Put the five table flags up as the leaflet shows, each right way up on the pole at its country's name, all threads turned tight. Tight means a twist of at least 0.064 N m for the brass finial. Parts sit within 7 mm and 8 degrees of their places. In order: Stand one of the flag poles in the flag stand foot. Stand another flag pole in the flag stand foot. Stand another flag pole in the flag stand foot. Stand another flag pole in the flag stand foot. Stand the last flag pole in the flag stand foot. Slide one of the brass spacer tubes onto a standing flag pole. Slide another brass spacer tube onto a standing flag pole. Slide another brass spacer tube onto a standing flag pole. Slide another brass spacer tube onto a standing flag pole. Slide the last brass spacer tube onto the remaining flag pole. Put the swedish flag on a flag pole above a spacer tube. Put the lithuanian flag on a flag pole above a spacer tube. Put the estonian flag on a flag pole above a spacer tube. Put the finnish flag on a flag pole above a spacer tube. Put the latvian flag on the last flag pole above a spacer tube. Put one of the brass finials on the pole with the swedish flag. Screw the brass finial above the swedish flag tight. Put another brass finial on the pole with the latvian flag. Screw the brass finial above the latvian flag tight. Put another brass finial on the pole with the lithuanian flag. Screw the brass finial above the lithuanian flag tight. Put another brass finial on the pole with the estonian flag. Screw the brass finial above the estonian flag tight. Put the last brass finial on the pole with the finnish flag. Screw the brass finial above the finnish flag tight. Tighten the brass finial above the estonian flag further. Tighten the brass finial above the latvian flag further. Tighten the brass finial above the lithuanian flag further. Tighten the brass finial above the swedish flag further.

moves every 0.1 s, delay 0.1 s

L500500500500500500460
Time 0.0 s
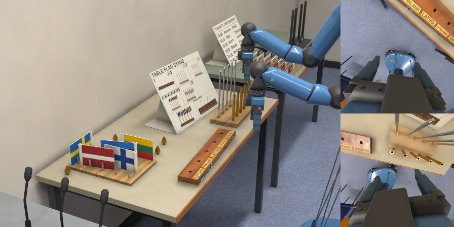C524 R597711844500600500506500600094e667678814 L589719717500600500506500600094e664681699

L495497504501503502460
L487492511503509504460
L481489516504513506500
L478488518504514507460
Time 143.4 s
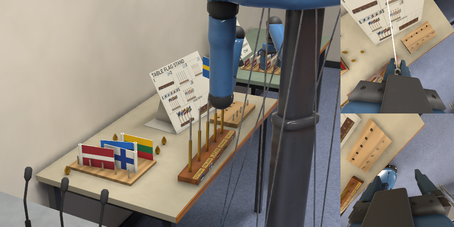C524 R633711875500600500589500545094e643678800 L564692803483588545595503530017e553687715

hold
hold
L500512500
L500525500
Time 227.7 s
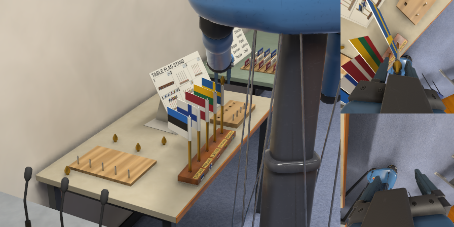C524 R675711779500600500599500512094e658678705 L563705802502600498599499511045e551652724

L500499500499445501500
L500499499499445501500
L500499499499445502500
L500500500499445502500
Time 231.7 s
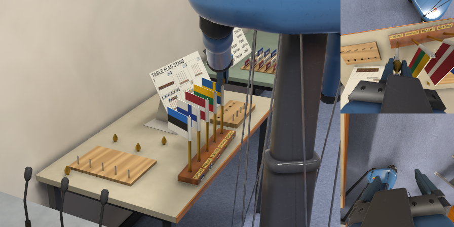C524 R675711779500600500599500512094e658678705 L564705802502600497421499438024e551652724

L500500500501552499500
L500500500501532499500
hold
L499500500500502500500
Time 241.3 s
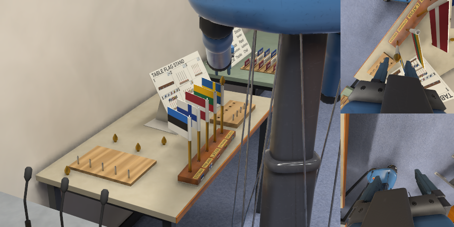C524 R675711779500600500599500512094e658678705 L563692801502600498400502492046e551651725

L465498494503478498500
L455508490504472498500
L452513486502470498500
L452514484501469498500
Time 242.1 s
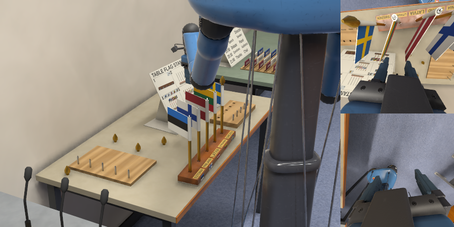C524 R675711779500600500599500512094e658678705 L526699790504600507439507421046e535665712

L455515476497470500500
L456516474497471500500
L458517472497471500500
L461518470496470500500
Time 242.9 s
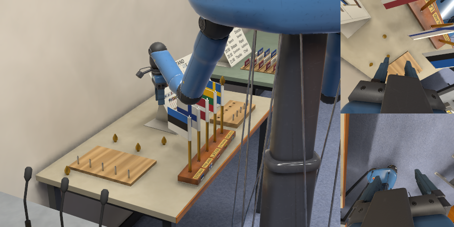C524 R675711779500600500599500512094e658678705 L490714764503600498528497404046e522674696

L466519464495468500500
L466518465495468501500
L466518465496468501500
L466518464497468502500
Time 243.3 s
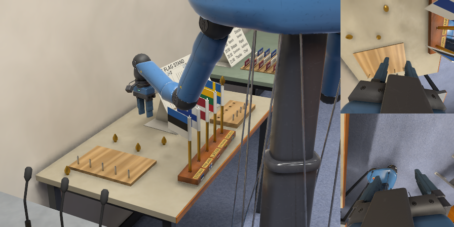C524 R675711779500600500599500512094e658678705 L475723748505600493570491429046e517677689

L467518464498468502500
L467517464498468503500
L466517464498468504500
L466517464499468505500
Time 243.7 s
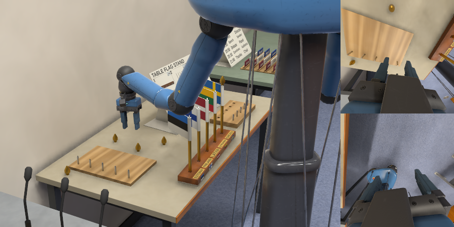C524 R675711779500600500599500512094e658678705 L460731732506600493595492471046e513678681

L466517464501469505500
L466517464501469506500
L466516464502468506500
L465516464503468507500
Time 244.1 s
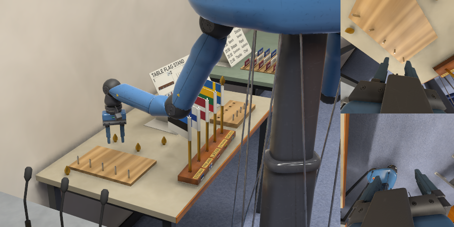C524 R675711779500600500599500512094e658678705 L445739716501600495598500519046e510679675

L465516463503469508500
L466516463504469509500
L466515463505469509500
L465515462506469510500
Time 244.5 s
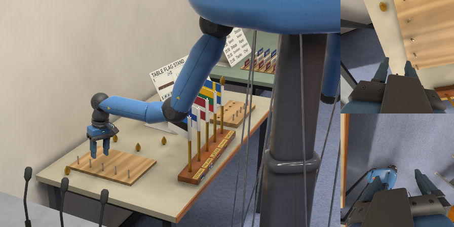C524 R675711779500600500599500512094e658678705 L429746700491600500577507563046e508680668

L465514462507469511500
L466514462507470512500
L465513461508471513500
L466511462509472513500
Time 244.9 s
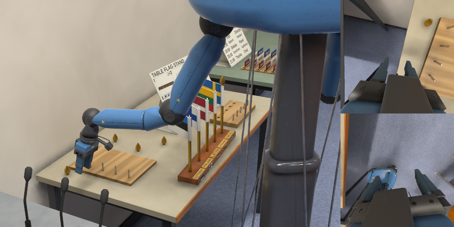C524 R675711779500600500599500512094e658678705 L414752683474597502538508592046e505680663

L472508468509476512500
L479506476507482510500
L489503487504491506500
L496500496
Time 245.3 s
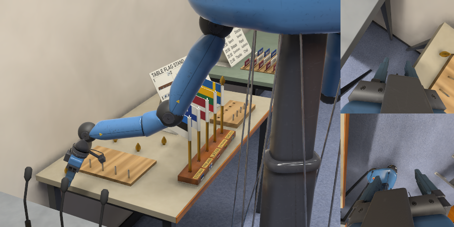C524 R675711779500600500599500512094e658678705 L403756670459591502506500600046e503679658

hold
L500499501
hold
hold
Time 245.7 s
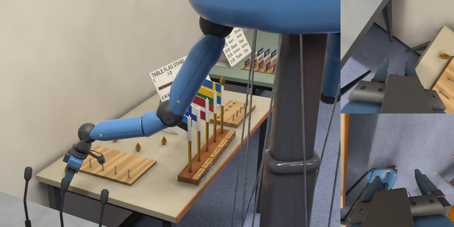C524 R675711779500600500599500512094e658678705 L403756670458591503506500600046e503679658

hold
B505501500
B511502500
B517502500
B522503500
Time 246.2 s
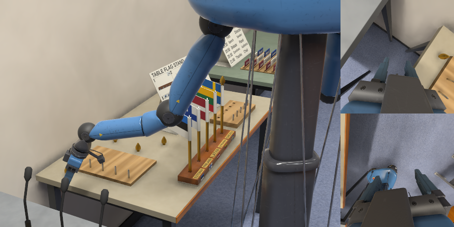C524 R674711780500600501599500512094e657678707 L402756671458591503506499600046e503679660

B527504500
B531505500
B533505500
L500500500500499500500 B534505500
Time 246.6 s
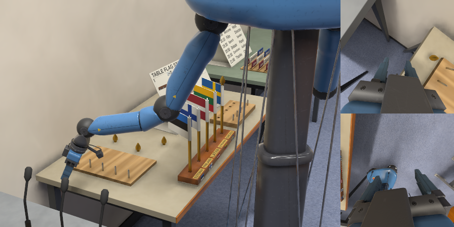C524 R671711792500600500599500512094e654678718 L399756683458591503506500600046e500679671

B536505500
B536506500
B535506500
B533505500
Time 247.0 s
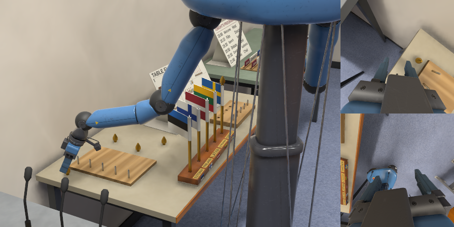C524 R667711807500600500599500512094e650678734 L395756698458591502505500600046e496679686

B531505500
B528504500
B524504500
B519503500
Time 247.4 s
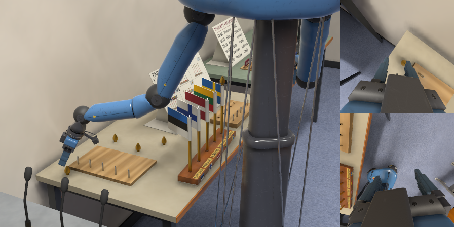C524 R663711821500600500599500512094e646678747 L391756712458591502505500600046e492679700

B513502500
B508501500
hold
hold
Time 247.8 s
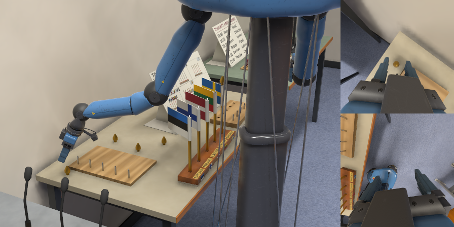C524 R661711828500600500599500512094e644678753 L389756718458591502505500600046e490679706

L502505499
L504510500
L504511501
L504511501
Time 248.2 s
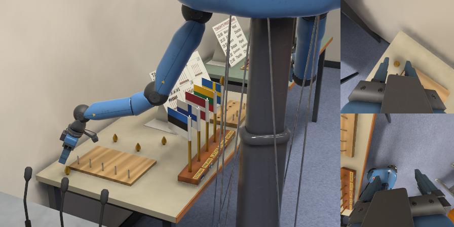C524 R661711827500600500599500512094e644678753 L390758718458591502505500600046e490679706

hold
hold
L500499499
hold
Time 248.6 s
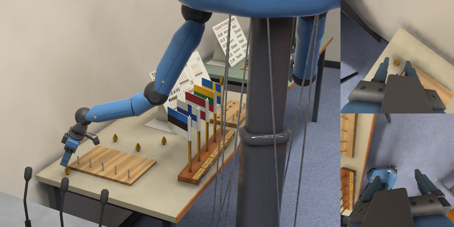C524 R661711828500600500599500512094e644678753 L391761718458591502505500600046e490679707

L500502500
L500510501
L500519502
L500522502
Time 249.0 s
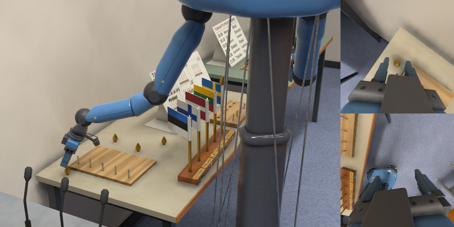C524 R661711827500600500599500512094e644678753 L391763718458591502505500600046e489679707

L500521501
L500517500
L500512500
L501506500
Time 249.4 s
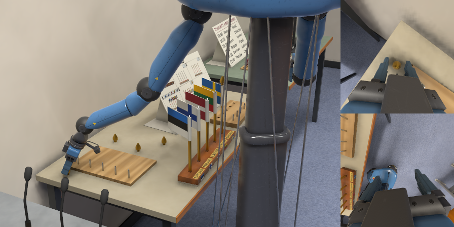C524 R661711827500600500599500512094e644678753 L391772719458591502505500600046e482675708

L501502500
hold
L500499500500500500460
L500499500500500500460
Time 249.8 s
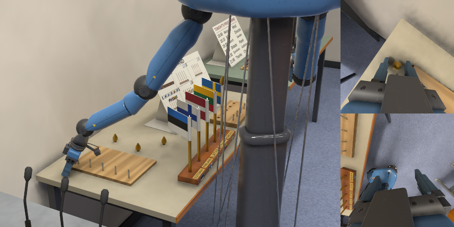C524 R661711827500600500599500512094e644678753 L391774719458591502505500600046e480674708

L500500500500500500460
hold
hold
L500499500500500500467
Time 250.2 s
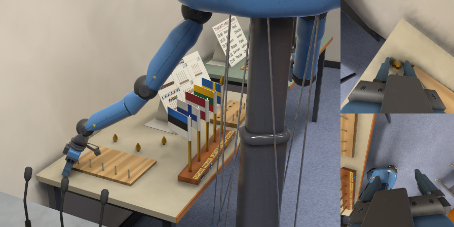C524 R661711827500600500599500512094e644678753 L391774719458591502505500600033e480674708

hold
hold
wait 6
L500499501
hold
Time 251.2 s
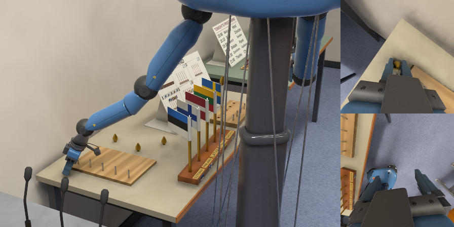C524 R661711827500600500599500512094e644678753 L391774719458591502505500600023e480674708

hold
L500500500
hold
L499498500
L499488500
L501478501
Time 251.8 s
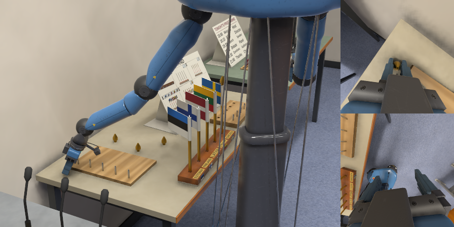C524 R661711827500600500599500512094e644678753 L391773719458591502505500600023e480674708

L504471504
L507468509500501499500
L515469521499501498500
L523473532498501497500
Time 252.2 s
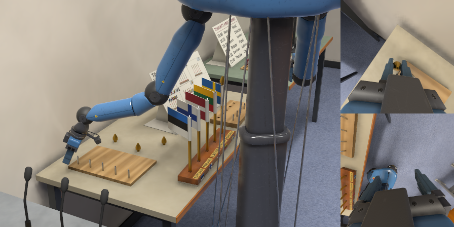C524 R661711827500600500599500512094e644678753 L393760722459591502506500600023e490679707

L529476538498502497500
L531479539499502497500
L532480539498502497500
L532480539498502497500
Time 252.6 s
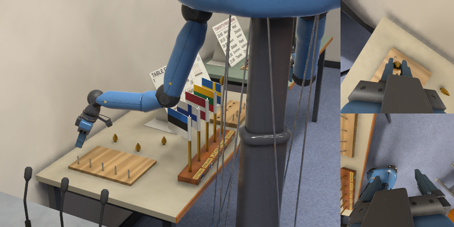C524 R661711828500600500599500512094e644678753 L406749739462593501508502600023e501683710

L532480539499502497500
L533481539499502497500
L533480538499502497500
L534480537499502497500
